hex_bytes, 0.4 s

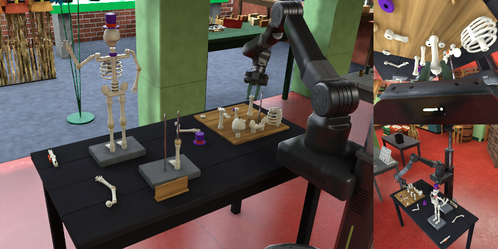R 337 677 1704, -23 80 -56, 93 0 -37, 26. Base. Camera 814, 1 44 90, 100 -3 0

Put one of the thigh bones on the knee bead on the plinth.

40275E7C174D7996A0FFB800800800
